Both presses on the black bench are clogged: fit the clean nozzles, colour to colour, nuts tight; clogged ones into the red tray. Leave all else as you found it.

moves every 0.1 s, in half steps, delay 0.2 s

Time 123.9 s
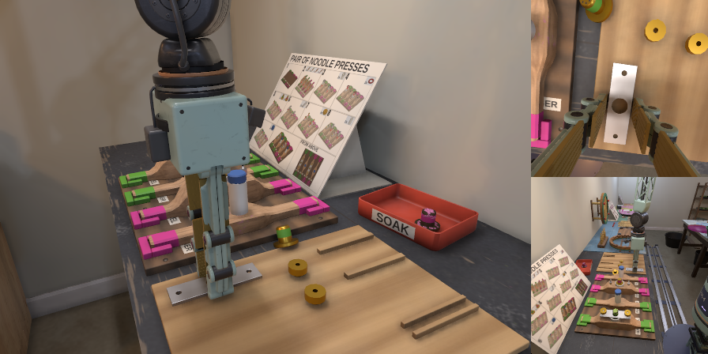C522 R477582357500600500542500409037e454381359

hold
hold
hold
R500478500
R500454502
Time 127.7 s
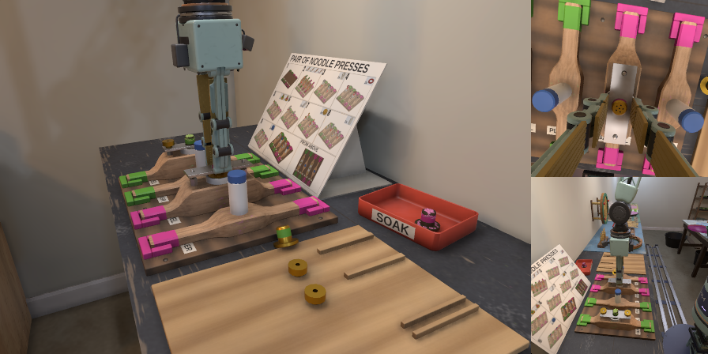C522 R472563420500600500543500410035e433369404

hold
hold
hold
R500500500500500500510
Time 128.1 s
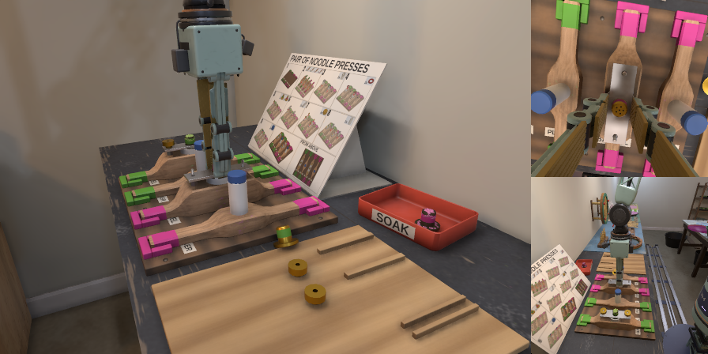C522 R472564420500600500543500410035e434369404

R500500500500500500505
hold
hold
hold
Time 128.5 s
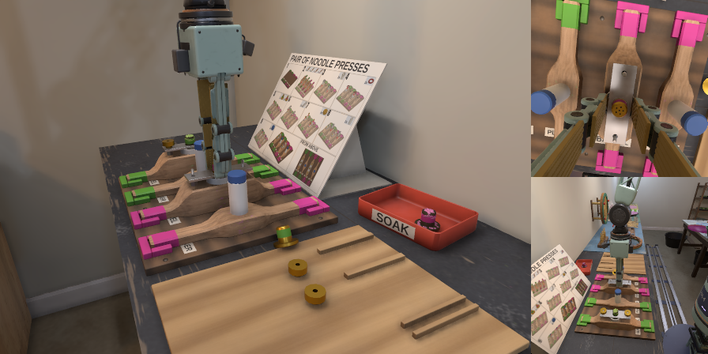C522 R472564420500600500543500410046e434369404

hold
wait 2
R500480500
R503456496
R509438479500498500500
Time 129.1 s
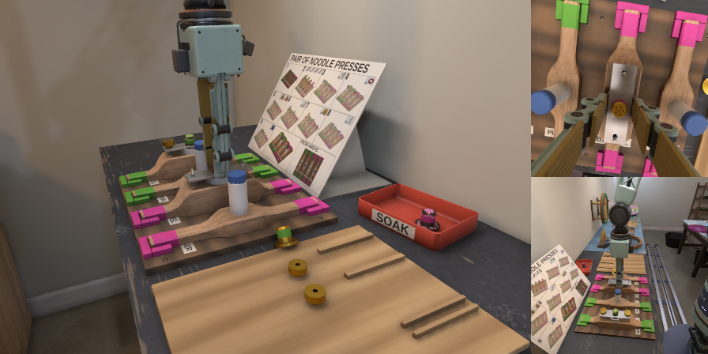C522 R472564420500600500543500410041e432368404

R523440457500494500500
R534456434500488500500
R543476417500484502500
R547496412498482502500
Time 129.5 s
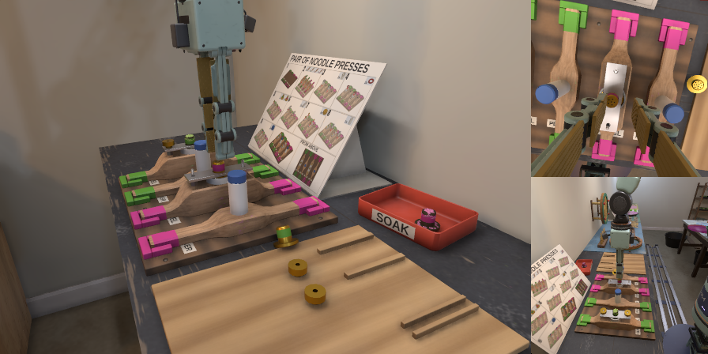C522 R476551413501600500546500411041e425361394

R548504410498480500500
R546508410498480500500
R548514408496482499500
R548518410496482497500
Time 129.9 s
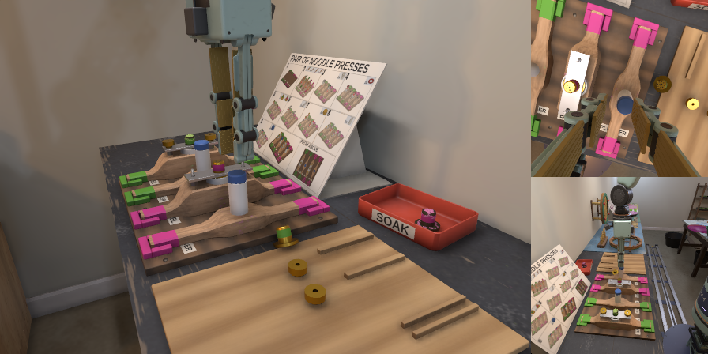C522 R486550394499600502559502419041e430363381

R546522410496480497500
R546526410496480497500
R547530414496480497500
R543534413496480497500
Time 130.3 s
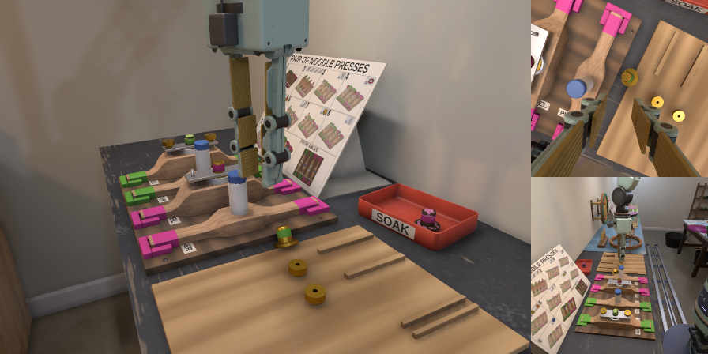C522 R496554375499600502570502429041e439368369

R543540415494480497500
R540548421494482497500
R537554431496484497500
R526554449496488497500
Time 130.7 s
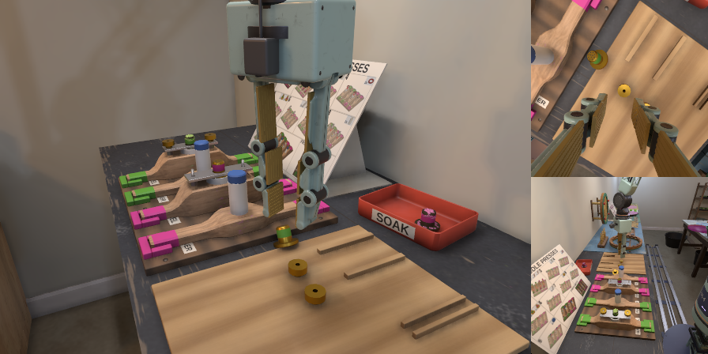C522 R505561357499600502580502440041e448376358

R514546472496492497500
R503528490
hold
hold
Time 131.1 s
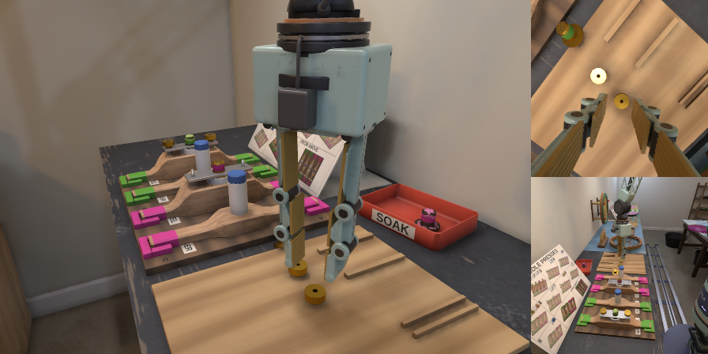C522 R510572347498600501585502447041e456384353

R500500500498500498500
hold
R500504500
R500522498
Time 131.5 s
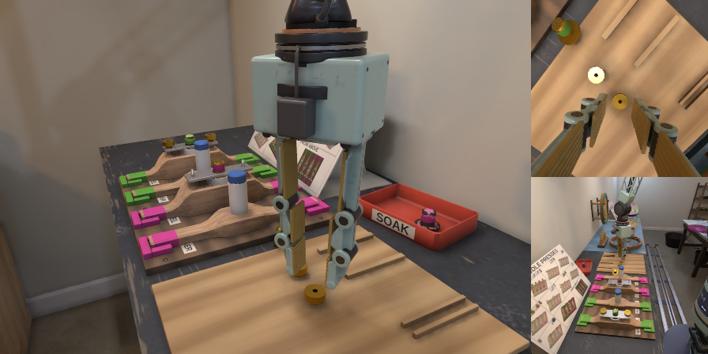C522 R510572347500600500585500447041e455383354

R502540498
R502544498
R500532500
R498516500
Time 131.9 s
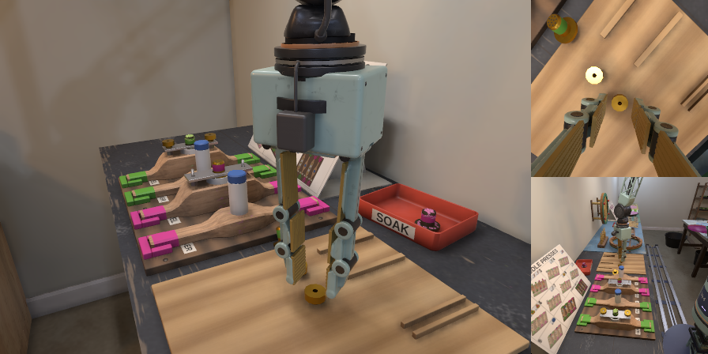C522 R510578347499600500585500447041e460388353

hold
hold
R500500500500500500475
hold
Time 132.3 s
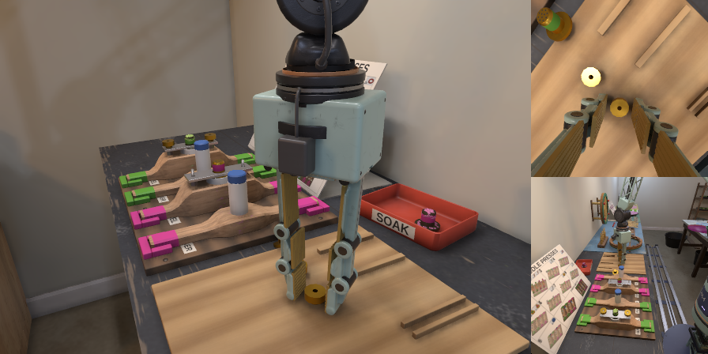C522 R510581347500600500585500447041e461390353

hold
hold
hold
hold
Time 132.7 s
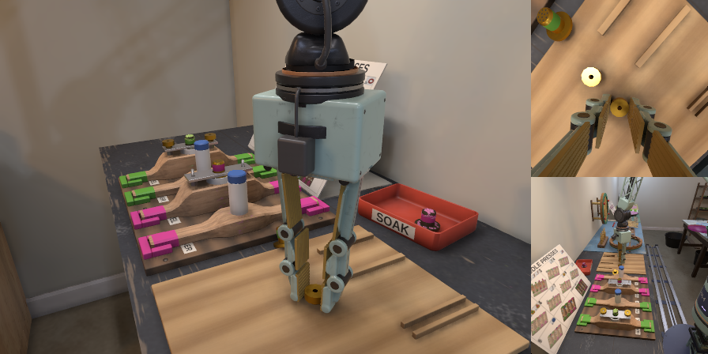C522 R510581347500600500585500447025e461390353

hold
hold
R500476502500496500500
R497452504500490500500
R488432514500476500500
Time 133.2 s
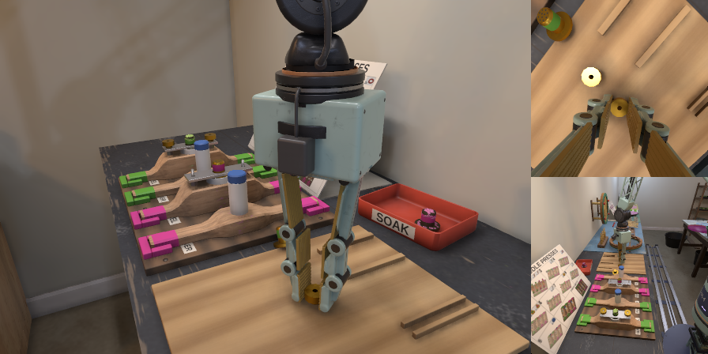C522 R510580347500600500585500448025e460388353

R482428528500458500500
R470428542500444502500
R462438553500436502500
R456452562499432504500
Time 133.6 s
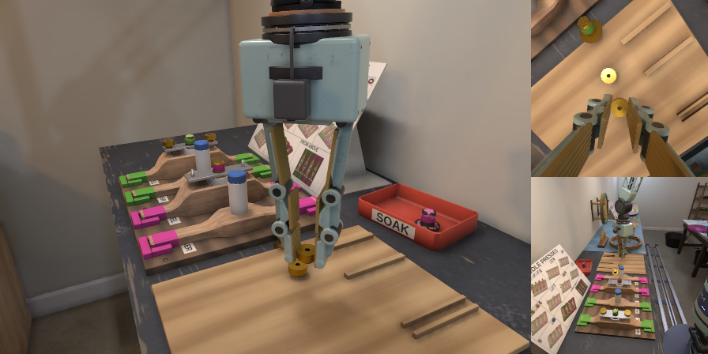C522 R506564353501600500597499475025e448376358

R450460567501430504500
R449468569501430504500
R447472571502430502500
R447480573503432505500
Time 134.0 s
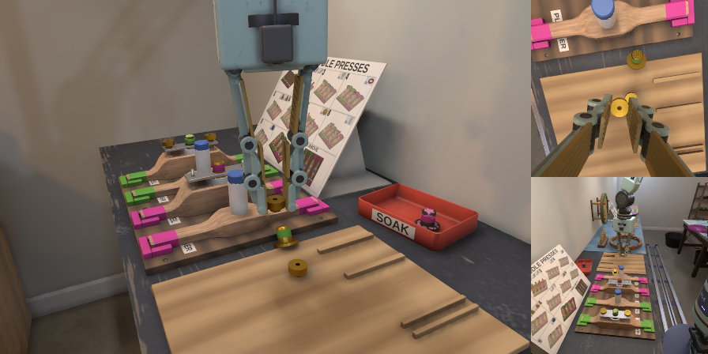C522 R496555367501600499596499528025e437367368

R447484573503432505500
R447490573503430505500
R444492575502430502500
R444496575502430502500
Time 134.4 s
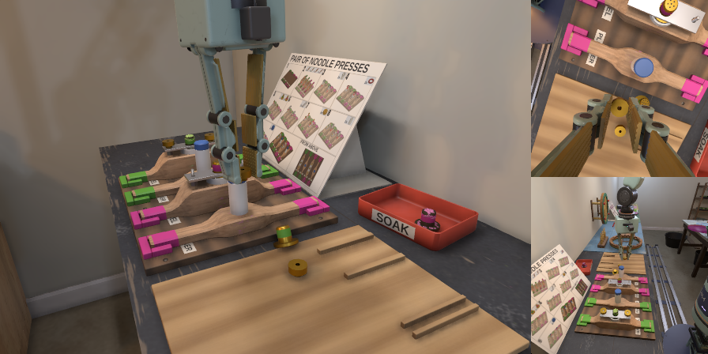C522 R484551383501600499569500573025e429361378

R446498575503432505500
R446502575503432505500
R444508575503434505500
R444514575504444503500
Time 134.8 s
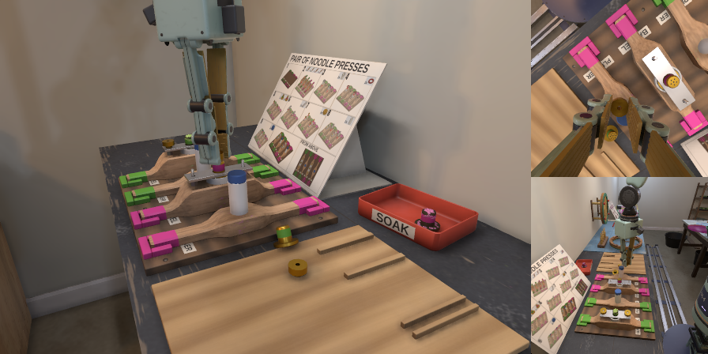C522 R472550399501600498522501598025e423359388

R449520569504456503500
R465530547504474503500
R482538524504490503500
R495528507
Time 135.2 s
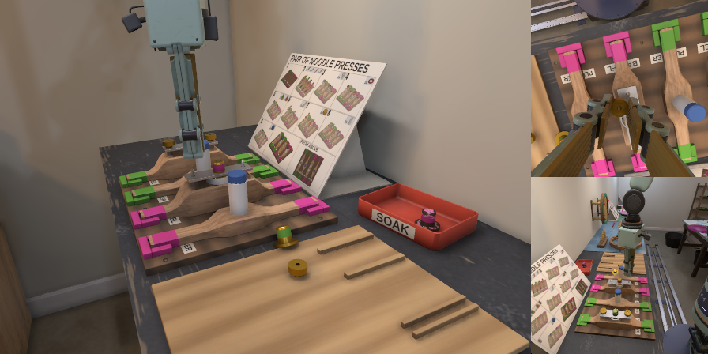C522 R462554413501600498488502599025e421360399

R500510502504500503500
hold
hold
hold
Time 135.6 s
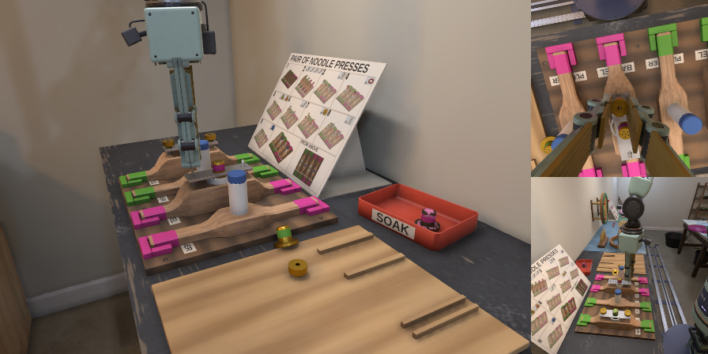C522 R461558414500600500487500599025e424362400

hold
R498506500
R498512500
R500516500
R500514500
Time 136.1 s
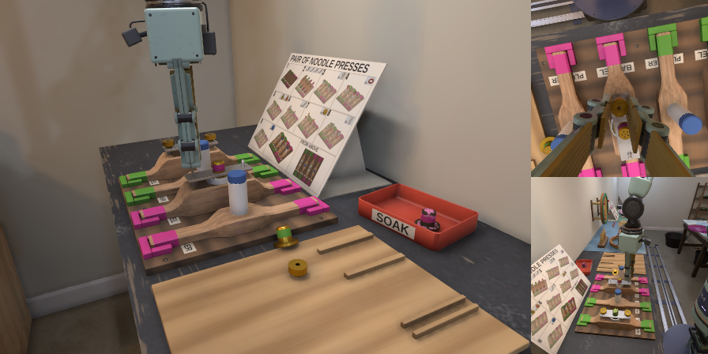C522 R461559414500600500487500599025e425363400

R500512500
R500512500
R500508500
R500504500
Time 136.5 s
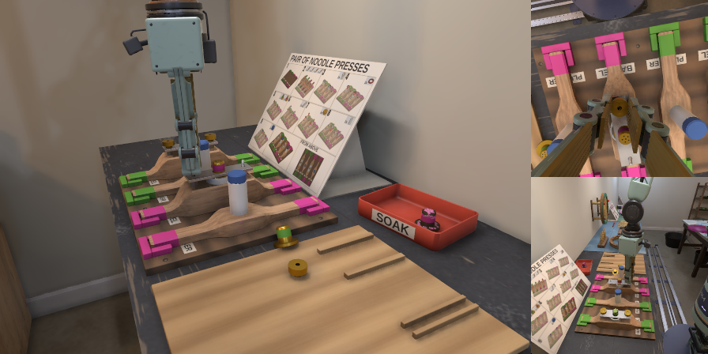C522 R461562414500600500487500599025e428365401

hold
hold
R500504500500526500500
R500504500500554500500
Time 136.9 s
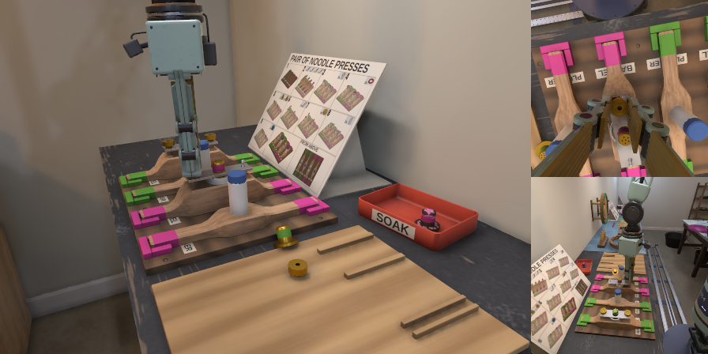C522 R461562414500600500487500599025e428365401

R500504500500568500500
R500504500500574500500
R500504500500578500500
R500504500500580500500
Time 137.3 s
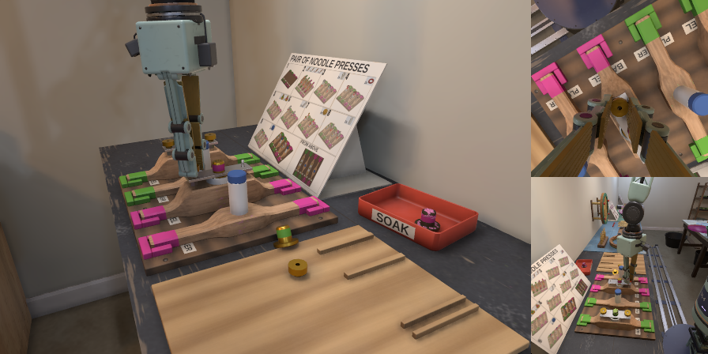C522 R461562414500600500535500594025e428365401

R500504502500578500500
R500504502500578500500
R500504502500580500500
R502504500500582500500
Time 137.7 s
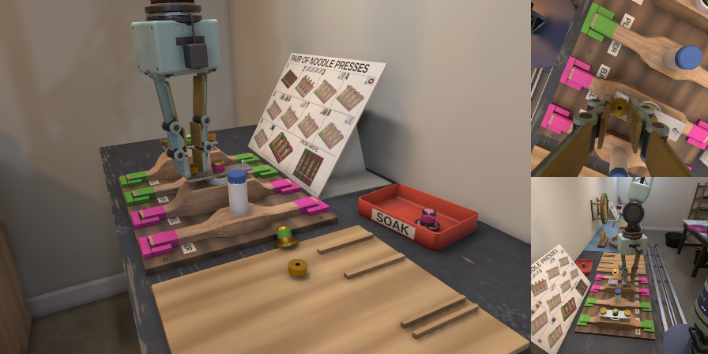C522 R461562414500600500582500558025e428365401

R502504500500580500500
R502504502500580500500
R502504502500578500500
R502504502500578500500
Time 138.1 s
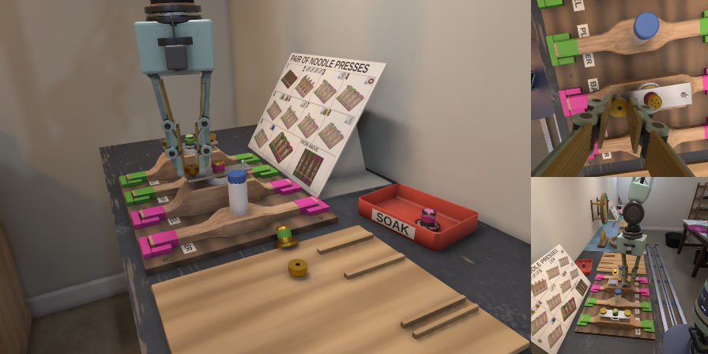C522 R461562414500600500600500500025e428365401

R502504500500578500500
R502504500500578500500
R502502500500580500500
R502502500500580500500
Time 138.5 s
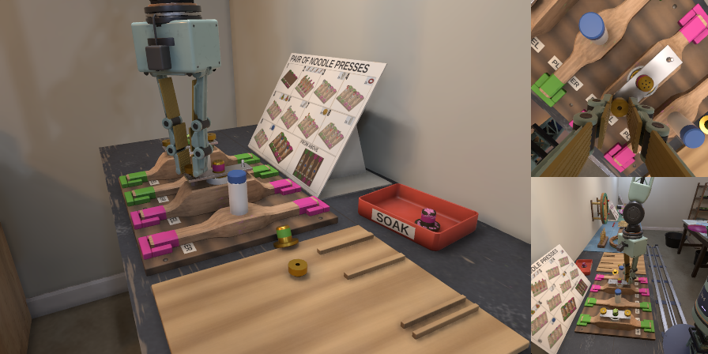C522 R461562414500600500583500444025e428365402

R502502500500578500500
R502502500500580500500
R502502500500580500500
R502502500500580500500
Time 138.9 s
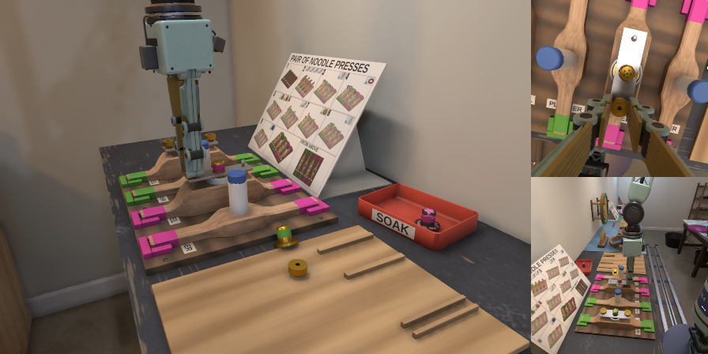C522 R461562414500600500535500406025e428365402

R502502500500578500500
R502502500500578500500
R502502500500578500500
R502502500500578500500
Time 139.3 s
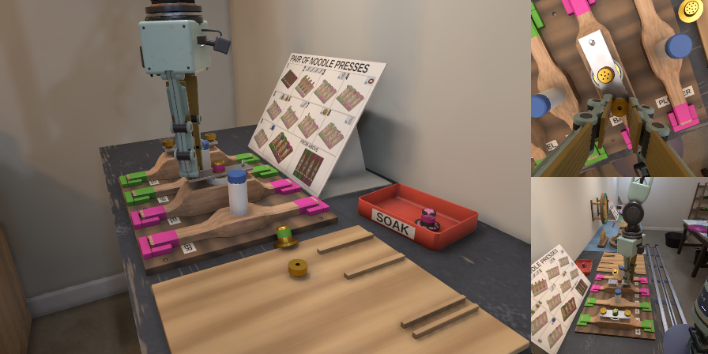C522 R461562414500600500476500403025e428365402

R502502500500578500500
R502502500500580498500
R502502500500582498500
R502502500500580500500
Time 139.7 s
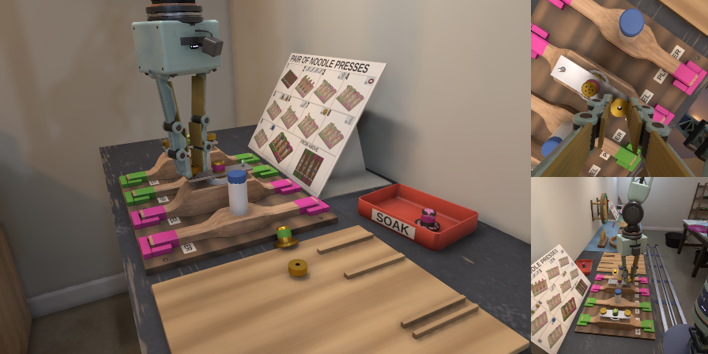C522 R461562414500600500425500434025e428365402

R500502500500578500500
R500502500500578498500
R500502500500578500500
R500502498500578500500
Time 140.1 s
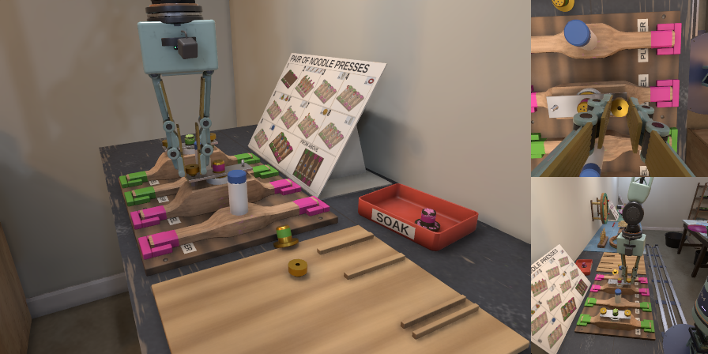C522 R461562414500600500401500489025e428365402

R500502500500578498500
R500502500500572500500
R500502500500564500510
R500502500500544500500
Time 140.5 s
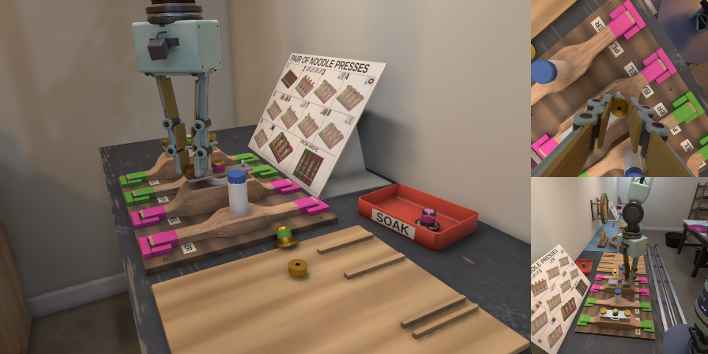C522 R461562414500600500411500546025e428365402

hold
R500502500500502500500
hold
hold
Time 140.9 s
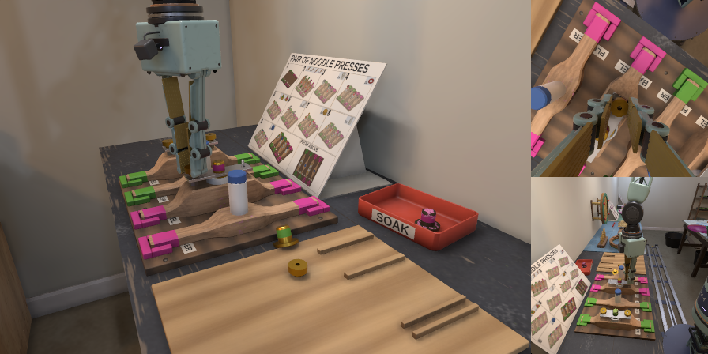C522 R461562414500600500422500563027e428365402

hold
R500500500500482500500
R500500500500456500500
R500500500500436500500
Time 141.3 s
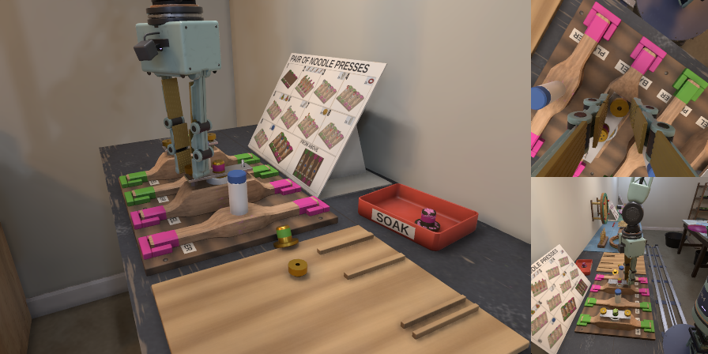C522 R461563414500600500419500558035e429365402

R500500500500426500500
R500500500500422500500
R500500500500422500500
R500498500500424500500
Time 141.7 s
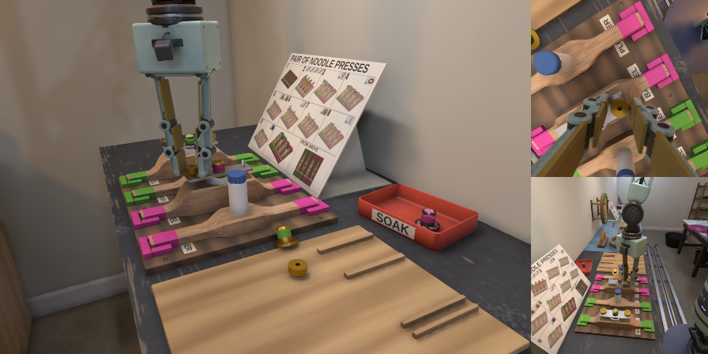C522 R461563414500600500400500508035e429365402

R500500500500424500500
R500500500500422500500
R500500500500420500500
R500500500500420500500
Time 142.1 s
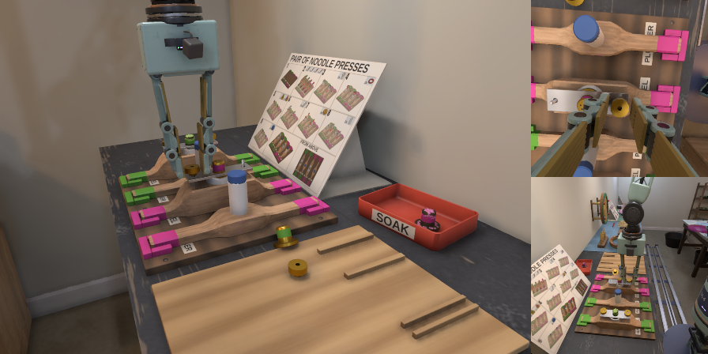C522 R461562414500600500413500450035e428365402

R500500500500422500500
R500500500500424500500
R500500500500422500500
R500500500500422500500
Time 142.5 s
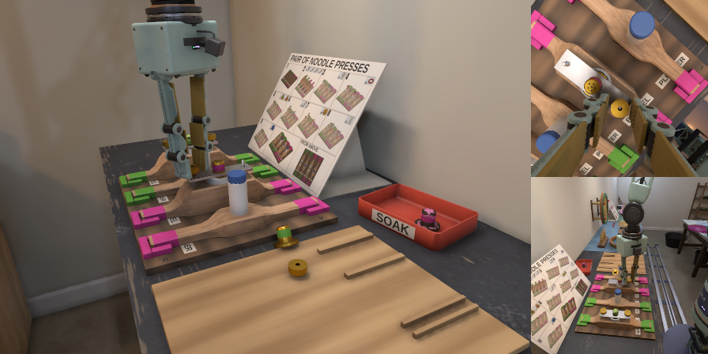C522 R461562414500600500458500409035e428365402

R500500500500424502500
R500500500500424500500
R500500500500424500500
R500500500500422500500
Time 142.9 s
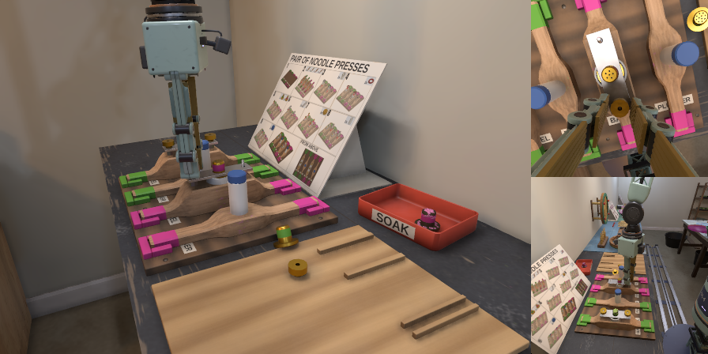C522 R461562414500600500517500401035e428365402

R500500500500422500500
R500500500500420500500
R500498500500422500500
R500500500500422500500
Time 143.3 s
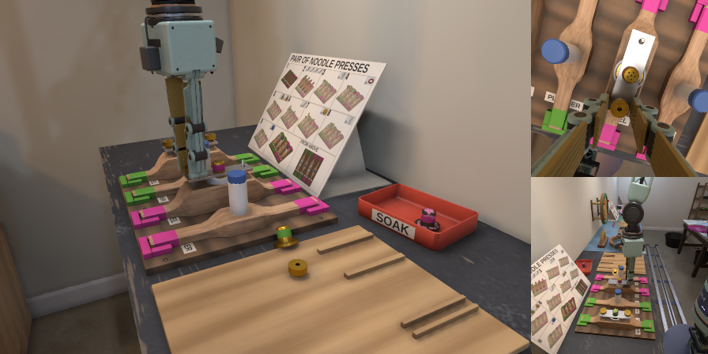C522 R461562414500600500570500429035e428365402

R500500500500422500500
R500500500500424500500
R500500500500424500500
R500500500500424500500
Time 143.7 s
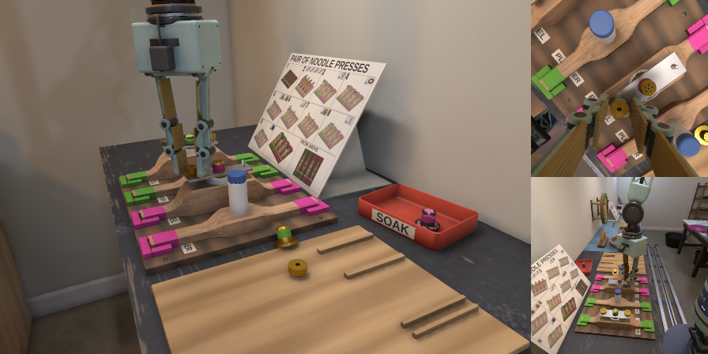C522 R461562414500600500598500481035e428365402

R500500500500424500500
R500500500500422500500
R500500500500422500500
R500500500500420500500
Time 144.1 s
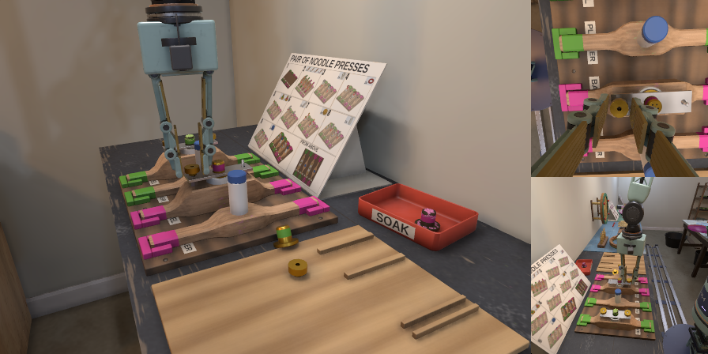C522 R461562414500600500592500540035e428365402

R500500500500420500500
R500500500500422500500
R500500500500424500500
R500500500500424500500
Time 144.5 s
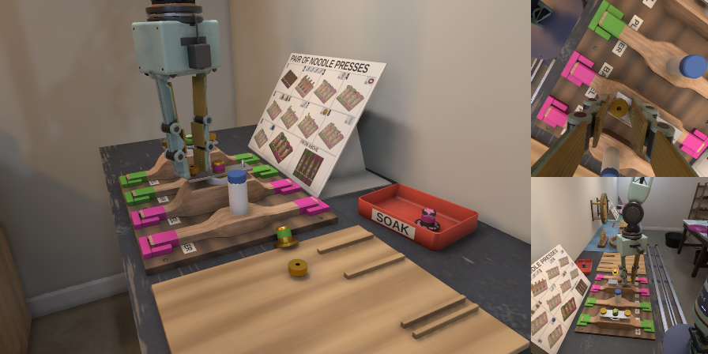C522 R461562414500600500552500586035e428365402

R500500500500426500500
R500500500500432500500
R500500500500450500500
R500500500500476500500
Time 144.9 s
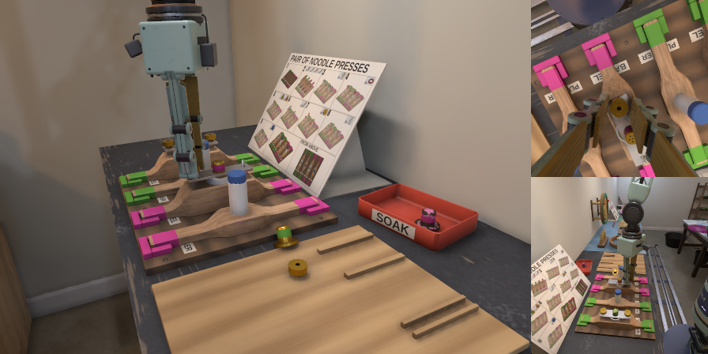C522 R461562414500600500498500600035e428365402

hold
hold
R500500500500502500481
hold
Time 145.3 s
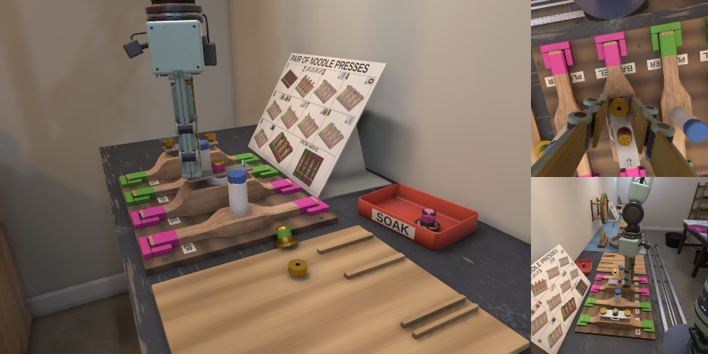C522 R461562414500600500487500599035e428365402

hold
hold
hold
hold
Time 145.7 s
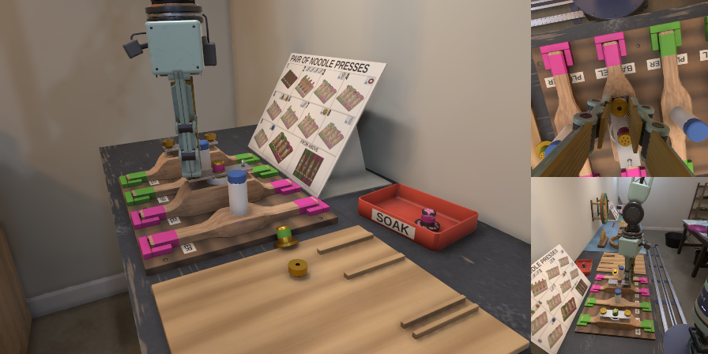C522 R461562414500600500487500599025e428365402

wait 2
R500500500500526500500
R500500500500554500500
R500500500500568500500
R500500500500574500500
R500500500500578500500
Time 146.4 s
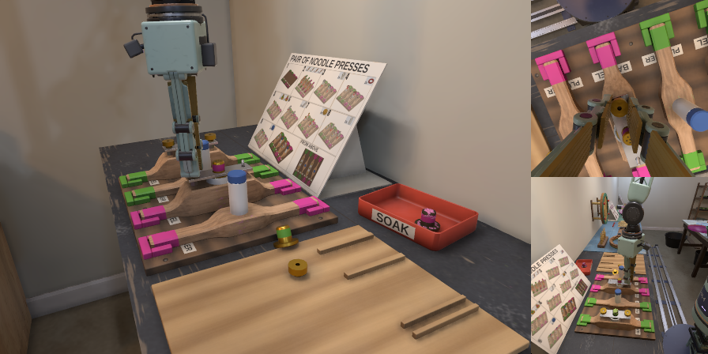C522 R461562414500600500514500599025e428365402

R500500500500578500500
R500500500500576500500
R500500500500576500500
R500500500500578500500
